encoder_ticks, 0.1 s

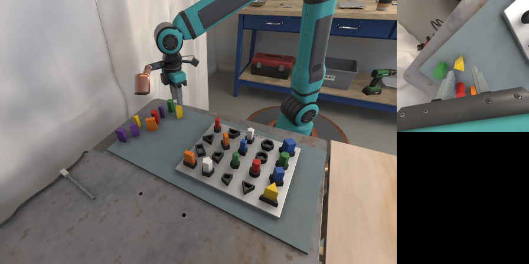R joints 37 4 109 0 67 -16, 549 -364 833, 0 0 -100, 36 93 0, 36. Camera 1021 135 1244, -58 -49 -65, -61 79 -6
2467,2089,3291,2052,2810,1869,36

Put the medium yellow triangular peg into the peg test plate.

2477,2098,3297,2047,2794,1858,36
